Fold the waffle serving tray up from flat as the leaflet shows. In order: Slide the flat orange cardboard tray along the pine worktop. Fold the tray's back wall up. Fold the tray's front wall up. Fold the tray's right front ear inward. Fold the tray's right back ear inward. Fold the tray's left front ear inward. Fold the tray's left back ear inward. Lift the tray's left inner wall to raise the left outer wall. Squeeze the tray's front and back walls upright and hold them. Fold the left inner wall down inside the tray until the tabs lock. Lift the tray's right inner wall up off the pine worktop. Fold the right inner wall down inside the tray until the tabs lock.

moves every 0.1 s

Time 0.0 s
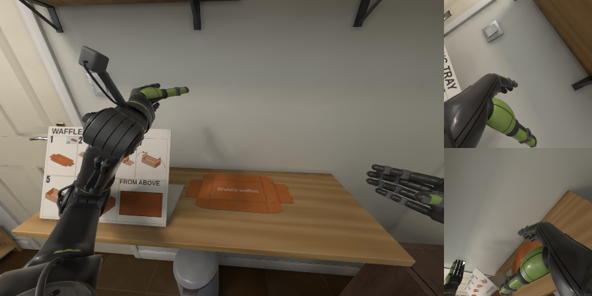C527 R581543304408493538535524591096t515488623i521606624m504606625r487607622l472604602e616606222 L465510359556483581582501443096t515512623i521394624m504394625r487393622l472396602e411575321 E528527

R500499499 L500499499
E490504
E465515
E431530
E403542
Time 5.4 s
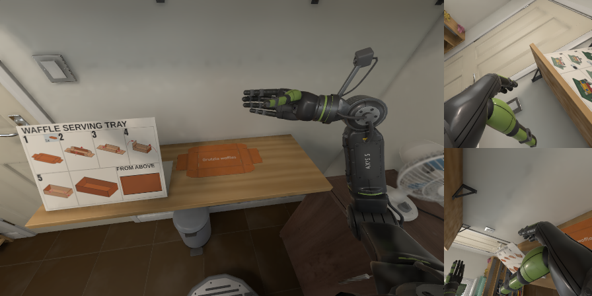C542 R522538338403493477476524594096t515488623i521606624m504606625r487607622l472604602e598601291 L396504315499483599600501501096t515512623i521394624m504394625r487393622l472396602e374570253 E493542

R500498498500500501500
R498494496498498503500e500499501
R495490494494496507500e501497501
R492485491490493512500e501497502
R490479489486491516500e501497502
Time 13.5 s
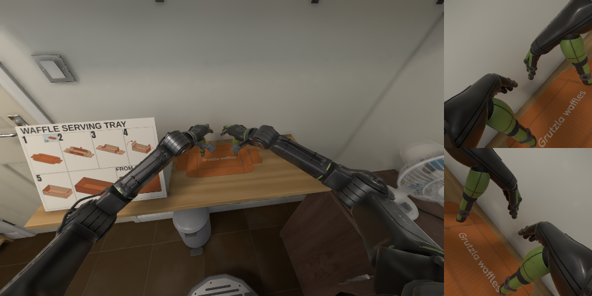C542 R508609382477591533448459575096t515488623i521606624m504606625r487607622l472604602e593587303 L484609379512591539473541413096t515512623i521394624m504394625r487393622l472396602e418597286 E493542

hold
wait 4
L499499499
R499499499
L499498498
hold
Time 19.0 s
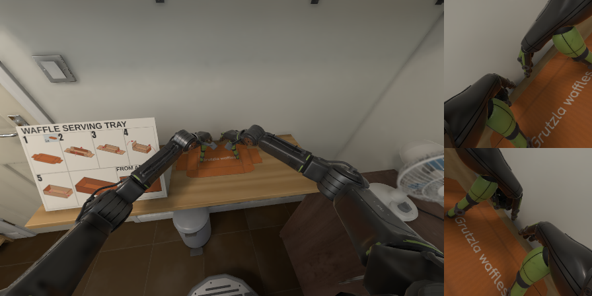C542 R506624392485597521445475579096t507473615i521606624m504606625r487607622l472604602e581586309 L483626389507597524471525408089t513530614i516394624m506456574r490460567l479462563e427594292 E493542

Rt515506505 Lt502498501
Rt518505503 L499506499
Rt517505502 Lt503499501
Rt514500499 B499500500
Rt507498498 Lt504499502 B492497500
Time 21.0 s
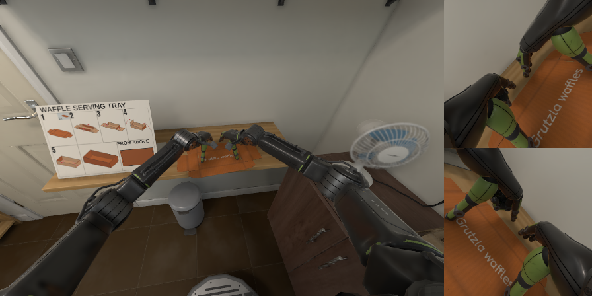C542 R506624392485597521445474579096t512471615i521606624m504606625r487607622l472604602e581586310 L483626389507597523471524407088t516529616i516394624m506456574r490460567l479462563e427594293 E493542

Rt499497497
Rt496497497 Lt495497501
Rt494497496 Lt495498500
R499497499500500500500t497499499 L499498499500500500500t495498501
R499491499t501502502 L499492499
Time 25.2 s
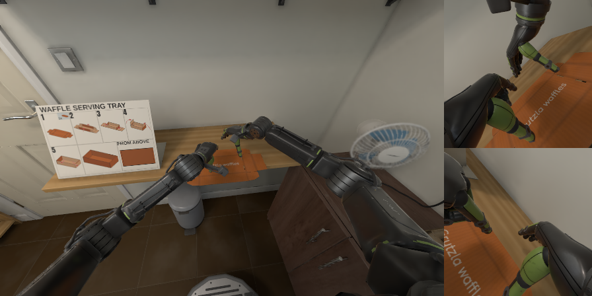C542 R510616388483598513444479580096t514470615i521606624m504606625r487607622l472604602e586582309 L493617361512590543476544414060t515505625i515403626m506456574r490460566l479461559e420608279 E493542

R507502508493498502500 L510505469508499498500t500496501i500506501m500500499
R507502507493498502500 L505511482504499499500t500490502i500511502m500500497r500500497l500500498
R507502507493499502500 L501512493t500502499i500497499m500500501r500500501l500500501
R507502508493499502500 L500510497m500500501e498502497
R507502508493498501500 L499509499i500491498r500500502
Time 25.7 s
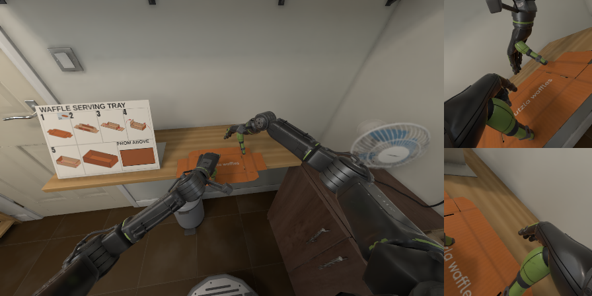C542 R513618392479598500442488581096t514470615i521606624m504606625r487607622l472604602e582580311 L495622354513587548478550416060t515504625i515402626m506456574r490460566l478461560e420614271 E493542

R506501507494498501500 L499507499
R504500503496499501500
hold
L500499499501500500500
hold
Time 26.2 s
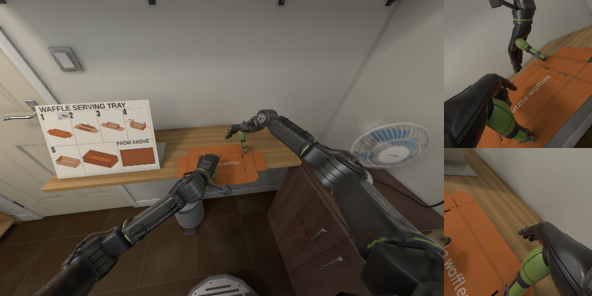C542 R515618394478597494441491580096t514470615i521606624m504606625r487607622l472604602e579579313 L495624354513587548478550416063t515506624i515401625m506456574r490460566l478461560e420615270 E493542

hold
hold
Rt515511505i501507497m500503500r500501500
Rt549541505i502520490m500516497r499508497l499502499
Rt565577489i504529482m500529491r498521491l496506496
Rt544601465i505531476m500537482r497526486l492512490
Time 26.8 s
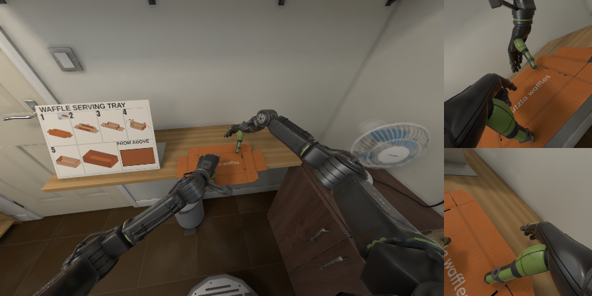C542 R515618394478597494441491580096t561506620i523623616m504622623r487616619l471606601e579579313 L495624354513587548478550416063t515506624i515401625m506456574r490460566l478461560e420615270 E493542

Rt498596456m500530481r496527482l491514488
Rt479561468m501515488r497517486l492513486
Rt476528486i500503497m501506494r498506495l496506493
Ri499493505m500498501r500498501l498503496
Rt498500501i498471513m500480512r501489507l499499500
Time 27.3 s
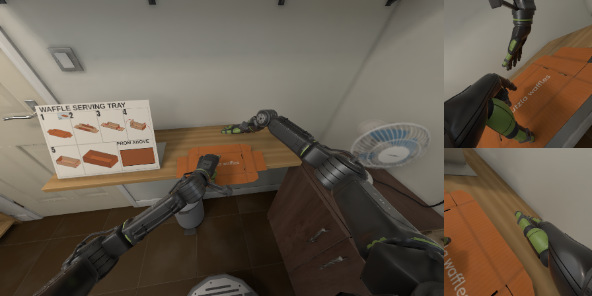C542 R515618394478597494441491580028t559602575i526639602m505651604r483640603l462619590e579579313 L495624354513587548478550416063t515506624i515401625m506456574r490460566l478461560e420615270 E493542

Rt502497503i497451509m500454515r502468512l502485508
Rt504495504i498451497m500445505r503449505l505465508
Rt504496503m500456495r503453495l506456500
Rt504496502r502473492l504469494
Ri500497498m500491496
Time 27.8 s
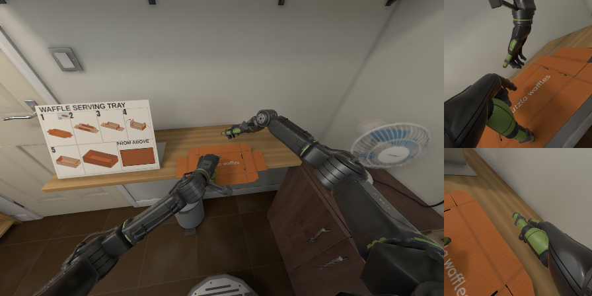C542 R515618394478597494441491580000t563597580i523582606m504587613r487582608l467574595e579579313 L495624354513587548478550416063t515506624i515401625m506456574r490460566l478461560e420615270 E493542

Rr500496498l501496497
R500500499r500498498l500497497
R500510498
R499521497l500499499
R499526496
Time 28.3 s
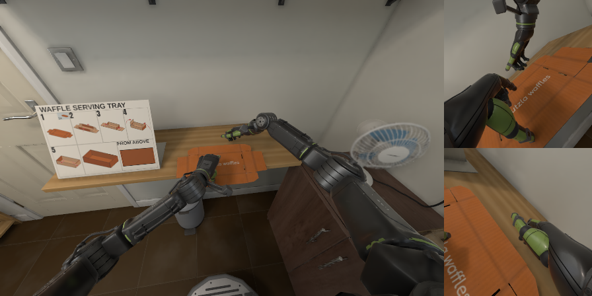C542 R515623394479598494441492580000t565595580i523581605m504584611r487579606l468569591e578581312 L495624354513587549478550416063t515506624i515401625m506456574r490460566l478461560e420615270 E493542

R500523494
R501513489e508506494
R501504484e515502493
R502501481
R502501482 L500498499
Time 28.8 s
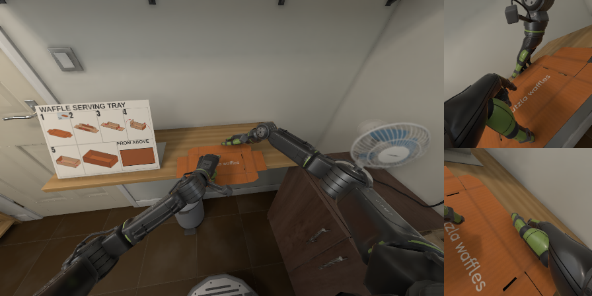C542 R516630388478598495441491580000t565595580i523581605m504584611r487579606l468569591e584585309 L495624354513587548478550416063t515506624i515401625m506456574r490460566l478461560e420615270 E493542

R501501488 L500493499
Rm501500501 L500487501
L499481507
L499479516502499499500
L499486531504498499500
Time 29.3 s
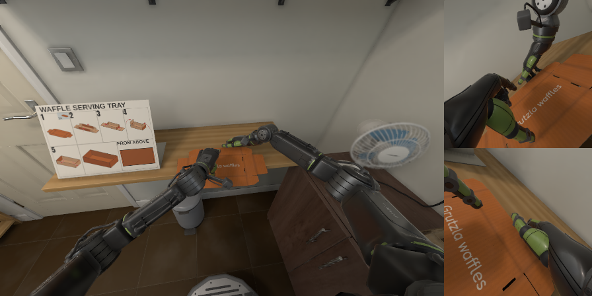C542 R516630386478597495441491580000t565595580i523581605m505584611r487579606l468569591e586585308 L495617358513586549479551417063t515506624i515401625m506456574r490460566l478461560e421613274 E493542

L499495543505497499500e513490517
Rm500500501 L499501543505497499500e514490516
L499504535504497498500
L499508519
L499512505
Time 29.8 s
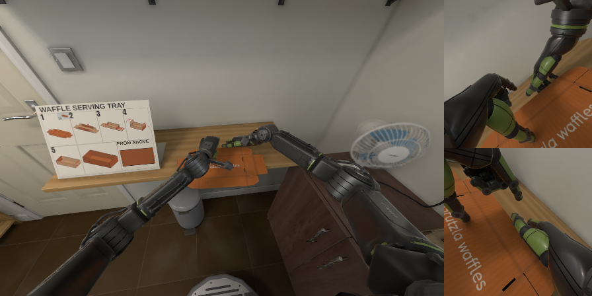C542 R516630385478597495441491580000t565595580i523581605m505584611r487579606l468569591e586585307 L495617377512582555483557419063t515506624i515401625m506456574r490460566l478461560e428609281 E493542

Rm499501502 L499514499501500500500
L499517499
L499515499t501500500
Ri500499499 L498513500
Lt502503500
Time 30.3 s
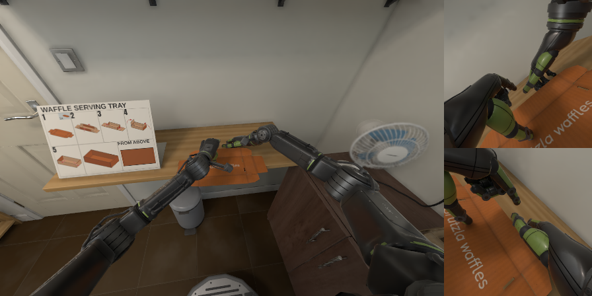C542 R516630386478598495441491580000t565595580i523581605m504585611r487579606l468569591e586585309 L495620378512582555483557419059t514502625i515401625m506456574r490460566l478461560e428610281 E493542

Lt502504500
R500500498500500501500 Lt502505500
R502495492502502502500 Lt502506499
R504490484504503503500i500498499m501499501
R503487481505502504500 Lt502506498
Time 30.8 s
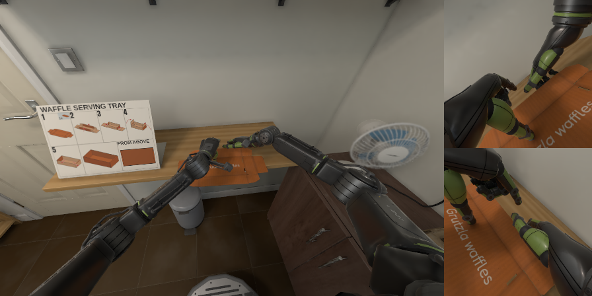C542 R517628383476597499444487582000t565595580i523583605m504585612r487579606l468569591e591586305 L495620378513583555483556419060t515504625i515401625m506456574r490460566l478461560e428610281 E493542

R502489482504501503500m500499499 L499513499t502506498
R501494483504500503500i500496499m500500499
R501498484503500503500i500495498 Lt502507498
R501503486503500503500
R501506487503500502500 Lt503508499
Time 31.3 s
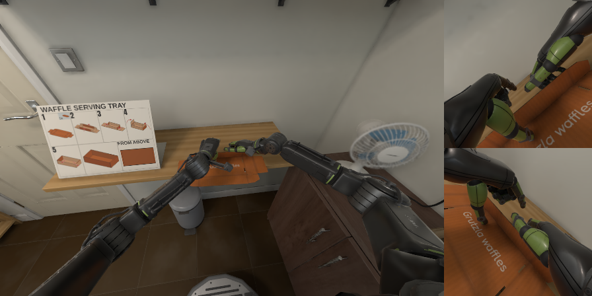C542 R518626375471596505445479581000t565595580i523582604m505584611r487579606l468569591e599588299 L495620378512583555483556419061t514504624i515401625m506456574r490460566l478461560e428610281 E493542

R501509488503500502500i501495499
R501511490503499502500
R501508494502499501500 Lt503509498
R500503497501500500500i500495500 Lt503509497
R499494503502500501500
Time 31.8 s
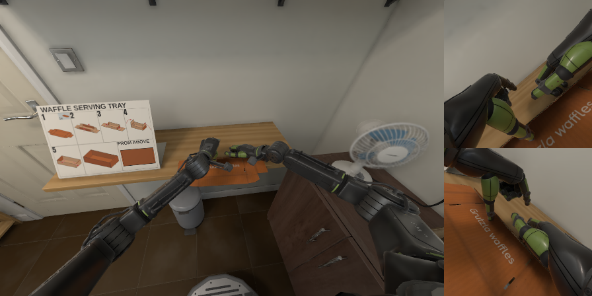C542 R518629372468594510446473580000t565595580i524582604m505584611r487579606l468569591e602590296 L495620378512582555483557419061t514504625i515401625m506456574r490460566l478461560e428610281 E493542

R499484507503499502500i500494500 Lt503510497
R502473505505499503500i500495500
R505467499507500504500
R507463493507500505500i499499500
R507463490507500505500i499503500 Lt504510498
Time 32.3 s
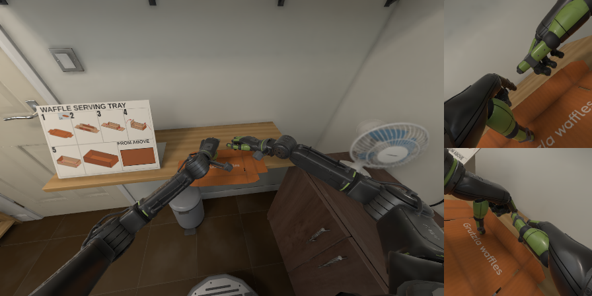C542 R520615372462591519448462576000t565595580i523576604m505584611r487579606l468569591e606587294 L495620378512583555483556419061t514505624i515401625m506456574r490460566l478461560e428610281 E493542

R504476494505500503500i500504501
R500492498i500504501
Lt504511497
Ri500501500
Lt504512497
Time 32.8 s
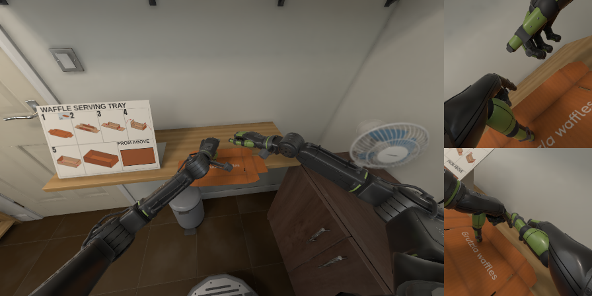C542 R521609371460589523449458575000t565595580i523580605m505584611r487579606l468569591e609585292 L495620378512582555483557419061t515505625i515401625m506456574r490460566l478461560e428610281 E493542

hold
hold
R499500501 Lt504512496
hold
hold
hold
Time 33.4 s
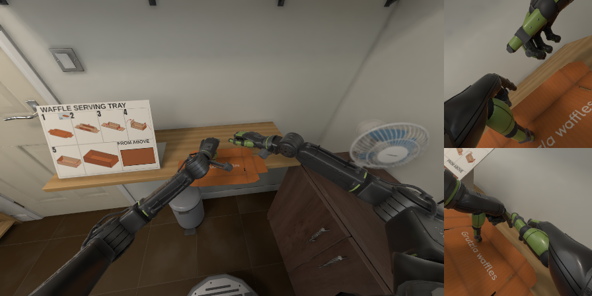C542 R520609371460589523449458575000t565595580i523580605m505584611r487579606l468569591e609585292 L495620378512582555483557419062t515505624i515401625m506456574r490460566l478461560e428610281 E493542

Lt505512497
Rt507491506i499503506m500496499r500499500
Rt512464523i497510515m500481492r500489497l501496499
Rt496433539i494519518m500468481r501473485l503487496
Rt459413538i494520511m501466470r503466473l507476483
Rt445426522m501479473r503475468l508475473
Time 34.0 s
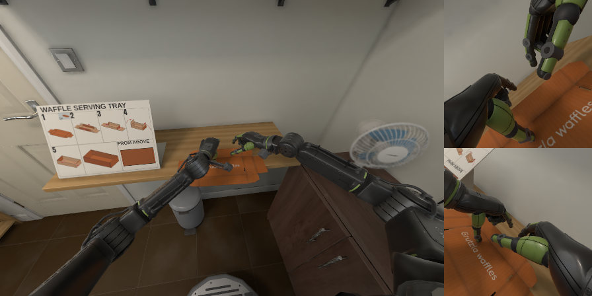C542 R520609371460589523449458575028t564534619i518601624m505553593r488553591l470554586e609585292 L495620378512582555483557419062t515505624i515401625m506456574r490460566l478461560e428610281 E493542

Rt457458506i498505500r502488478l509485475
Rt480479497i499501500m501497492l506495488
Rt489492498r500499494l502499495
Rl501500497
R497501494501501499500t495511501i499490502 L499513498501500500500t505511497
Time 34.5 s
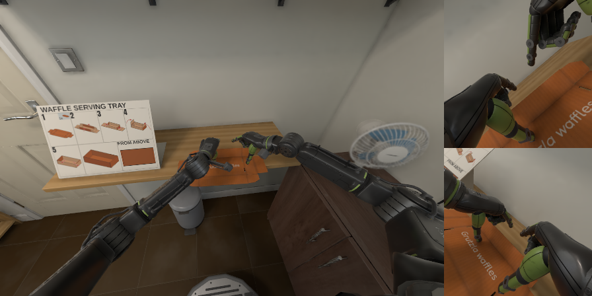C542 R521609371460589523449458575071t516488623i515605624m506543575r490541567l479539561e609585292 L495620378512582555483557419062t515505624i515401625m506456574r490460566l478461560e428610281 E493542

R493504483503503497500t499515500i500483499 L500513498501501500500
R489506474505504495500t500514498i500485497 L500513498501502500500
R487505470507505495500t500510493i500488490 L500513498501502500500t504510497
R487505470507505495500t501512486i501490484 L500513498501502500500
R488506471506505495500t501512492i500494497 L500512498501502500500t505510497
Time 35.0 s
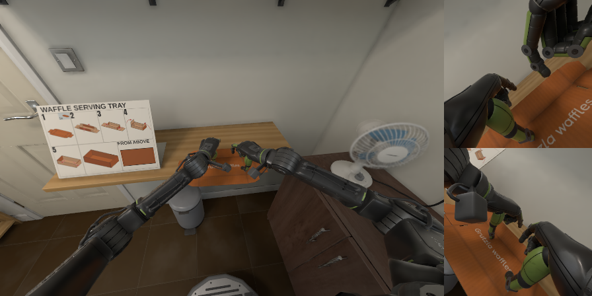C542 R516612358469589534451455574038t515509618i515582615m506543574r490541566l479539560e608593287 L495620378514583555479556420061t515504624i515401625m506456574r490460566l478461560e427609282 E493542

R490507474506504496500t500515497i501488497m500500498r500500498l500500498e495516491 L500512499501502499500t505510497
R495511478504503498500t500501495i500499496m499500500r500499500l500499500 L501512499501502499500
R499515481503501499500t500504496i501495497m500500499r500500499l500500499 L501512498501502500500t503509498
R500517483502500500500t501512493i502489496m500500497r500500498l501500498 L501511498501502500500t500508498
R501517487501500501500t499497500i499502499m500500501r500500501l501500501 L501511499501502499500t499508498
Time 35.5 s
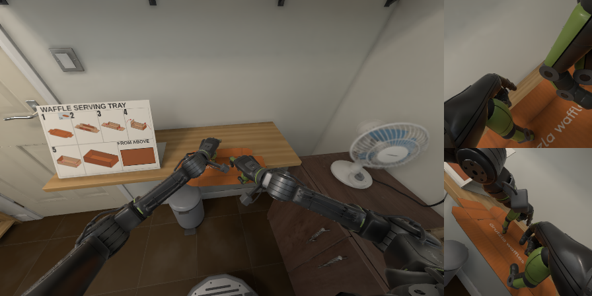C542 R514619347474587541452451573021t516522609i517572611m506543573r490540565l478539558e608601280 L496620378516582554475557421060t515504624i515401625m506456574r490460566l478461560e425608282 E493542

R501518491501500501500t500503499i500496495m500500499r500500499l501500500 L500511499501503499500t500508498
R500517495t500490499i499510498m500500502r500500502l500500502 Lt501507498
R499517498 Lt502507498
R499516501 Lt502507499
R499515502 Lt503505499
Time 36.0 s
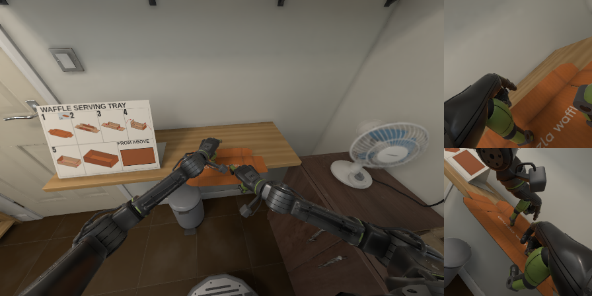C542 R514629345473587542453450573029t516516607i516578607m506543574r490540566l479539560e608605274 L496620378519582554473557422061t514504623i515401625m506456574r490460566l478461560e424607282 E493542

R499512504 Lt505505500
R499506507 Lt503505499
R499501510
R499499511 Lt503504499
R499499511 Lt503504500
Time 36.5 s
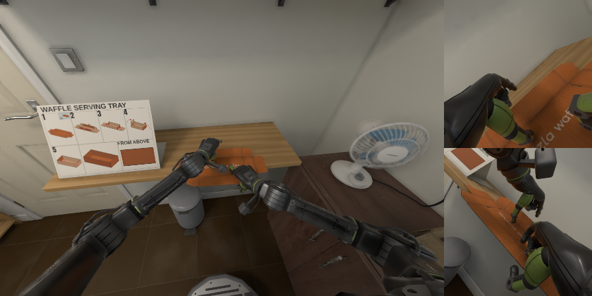C542 R514632349473587542453450573030t516516607i516578607m506543574r490540566l479539560e606606275 L496620378519582554473557422060t515504623i515401625m506456574r490460566l478461560e423607282 E493542

R498500511 Lt503503500
R499497509 Lt503502500
R500490505500499500500 Lt503502500
R500485501499498499500
R499481501499498499500 Lt502501501
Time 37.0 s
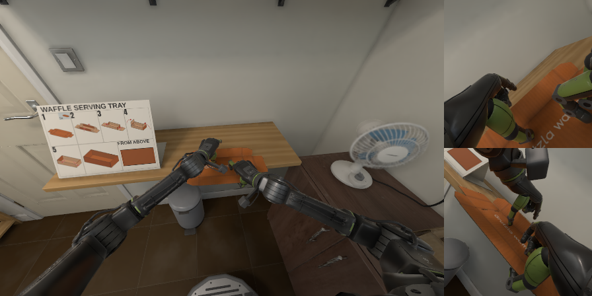C542 R513628352473587541452451572031t516515608i516578607m506543574r490540566l479539560e606604279 L496620377519582553473557422059t516502623i515401625m506456574r490460566l478461560e423607282 E493542

R498480503498498499500
R498481506497498498500t500501499e502482518
R498485511496498497500e500481521 Lt503504500
R498489515495498496500t500502498e496484521 Lt503505500
R497493516494497496500 Lt502509499
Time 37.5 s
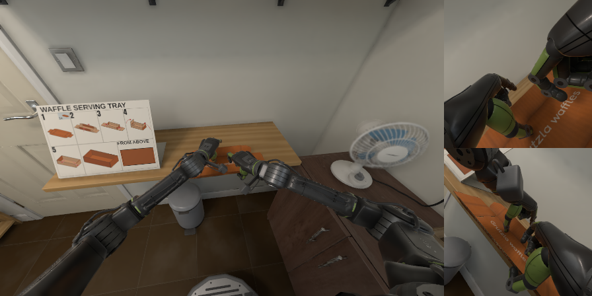C542 R512621356475590535447457573031t516514608i516578607m506543574r490540566l479539560e606596287 L496620378519582554473557422052t516495625i515401625m506456574r490460566l478461560e423607282 E493542

R497497516494498495500 Lt502511499
R497501515493498495500 Lt502513498
R497505513493498495500t499501499 Lt502515498
R498509512492498494500 Lt501516497
R498513511491498493500 Lt501518497
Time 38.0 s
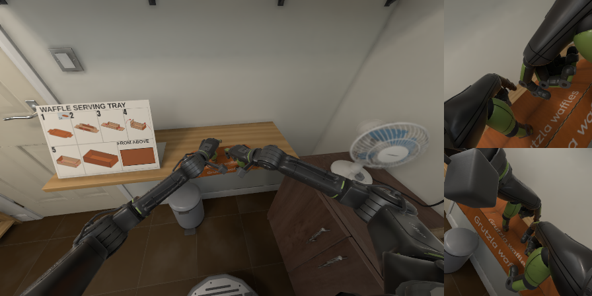C542 R511622363482596522441471575030t517516607i516578607m506543574r490540566l479539560e600590296 L496620378519582554474558423052t516495625i515401625m506456574r490460566l478461560e424608281 E493542

R499512508493499494500t498501499 Lt501519496
Lt501520496
R501499497500500499500 Lt501520496
R502488490504500502500 Lt501521496
R503476486508501506500t498499499
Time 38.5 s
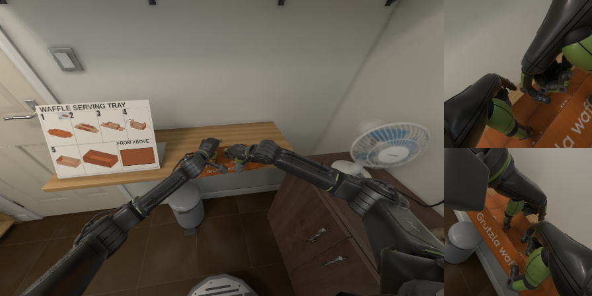C542 R511622363485597518439477576029t516517607i516578607m506543574r490540566l479539560e599589298 L496620378519581555474558423054t516498625i515401625m506456574r490460566l478461560e424608281 E493542

R502465486510503508500t499499500 Lt501521495
R502467489509503507500 Lt501522494
R500482494 Lt501522494
Rt501499500 Lt500522494
Lt500521494
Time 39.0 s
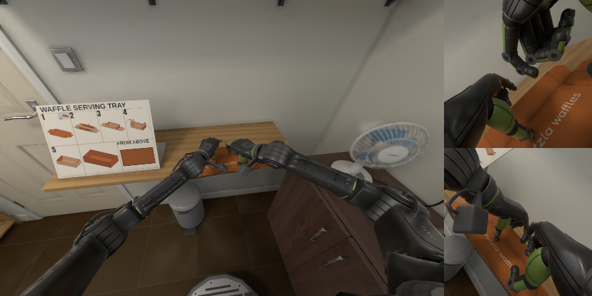C542 R512610359477593530444462574030t515516607i516578607m506543574r490540566l479539560e604589294 L496620378519582555474558423058t516501625i515401625m506456574r490460566l478461560e424607281 E493542

hold
Lt500520493
hold
R500499498
Lt502520495
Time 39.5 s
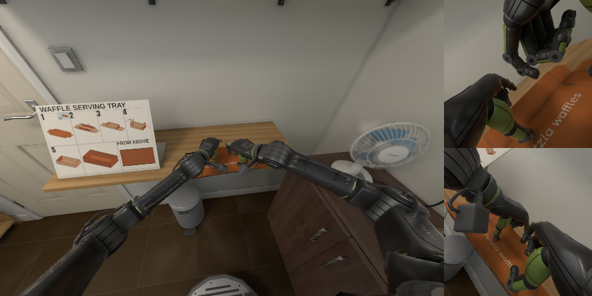C542 R512610359477593530444463574030t516516607i516578607m506543574r490540566l479539560e604589294 L496620378519582554474558423059t516503624i515401625m506456574r490460566l478461560e424607281 E493542

Lt502519495
Lt502518495
Lt500518494
R500499500501501500500t500497504i499504506 Lt500519494
R509497500503503501500t500492512i499513517 Lt501519494
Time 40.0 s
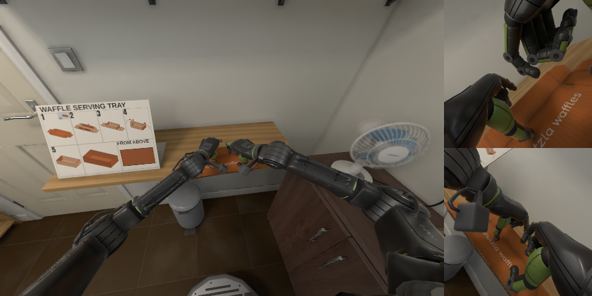C542 R512610359478593530444462574031t516515608i516579609m506543574r490540566l479539560e604589294 L496620378519582554474558423058t516502625i515401625m506456574r490460566l478461560e424607281 E493542

R521494501504506503500t500483516i499520516 Lt500518494
R527492502505508503500t497483512 L498511497500498501500t500516495
R527493502506508503500t502488506 L498511497500495501500t501515495
R526493501506508503500t501496502 L497511498500493500500t499515496
R527493502505508503500t500498500 L496511498500493500500t497515496
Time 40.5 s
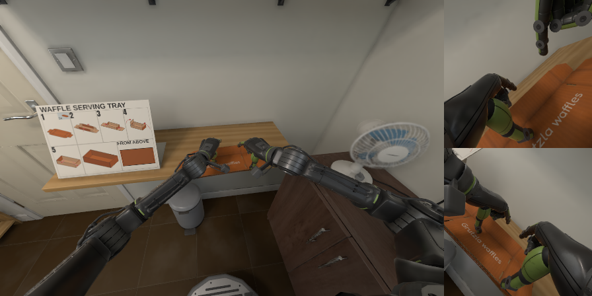C542 R526607361477588542457453577061t516495625i515600625m506543574r490540566l479539560e613588284 L496620378516582556478558421058t515501624i515401625m506456574r490460566l478461560e426609281 E493542

R523497502505507503500 L496510498499493500500t501516496
R518503501504506502500e510498485 L495511498499493500500t497516496
R510512499 L496510498500495500500t501517496
R503519498501501500500 Lt497516496
R499524498 Lt501516496
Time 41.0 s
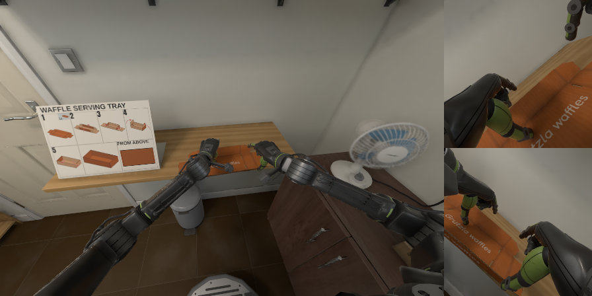C542 R534612362478585548465447577062t515494624i515599625m506543574r490540566l479539560e617589277 L495620378511582557485558420057t515501624i515401625m506456574r490460566l478461560e429611280 E493542

R498522500 Lt498516495
R497514512500499500500 Lt501517495
R494505526500496500500 Lt498516496
R489500529500492500500 Lt501517496
R485498524500490500500
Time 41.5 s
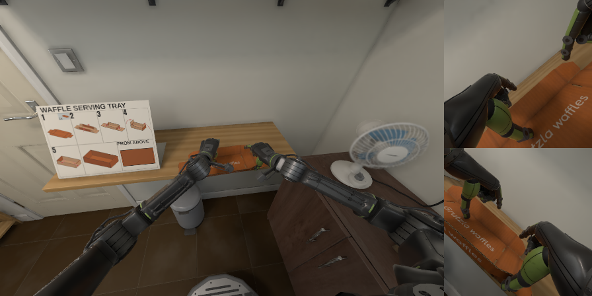C542 R531618370475585547460447575062t514494624i515599625m506543574r490540566l479539560e613592282 L495620378511582557485558420058t515501624i515401625m506456574r490460566l478461560e429611280 E493542

R482498517500489500500 Lt501516496
R479498510500489500500t501501501 Lt498516496
R478499503500489500500 Lt501516496
R478499497500490500500t501502501 Lt498516496
R480499493500494500500 Lt501516496
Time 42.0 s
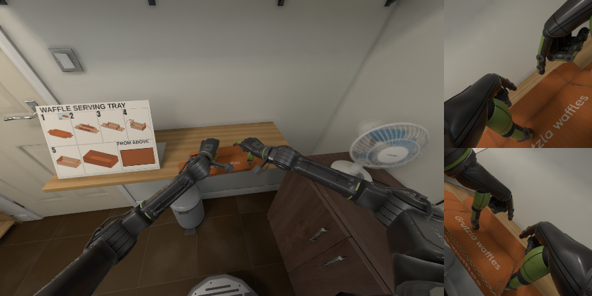C542 R520618374466585541446447565063t515494624i515599625m506543574r490540566l479539560e608587291 L495620378511582557485558420058t515501624i515401625m506456574r490460566l478461560e429611280 E493542

R484499490 Lt499516495
R488499487 Lt501516495
R491498487t501501500 Lt501516496
R494499491 Lt496516496
R496498497 Lt501516496
